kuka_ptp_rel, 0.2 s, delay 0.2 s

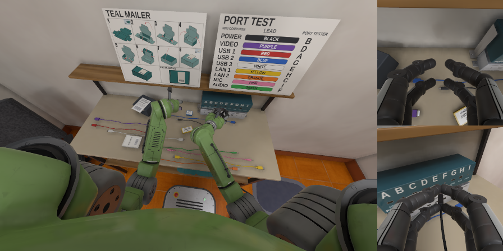R joints -35 -31 56 80 94 84 -50, 553 -121 170, 83 -43 -34, -46 -89 0, 0, tips 18 -4 146, 18 7 146, -18 9 147, -18 -7 147. L joints -7 -24 52 95 149 90 -112, 584 157 172, 74 -1 -67, -2 -100 0, 13, tips 18 15 146, 18 -14 147, -18 -14 147, -18 14 147. Torso joints 705. Base. Camera 100 9 736, 52 7 -85, 13 -99 0

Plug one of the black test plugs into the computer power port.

R: PTP_REL {A1 -0.15, A2 -0.96, A3 -3.32, A4 0.12, A5 5.30, A6 -11.50, A7 3.11}
L: GRIP(12.9)
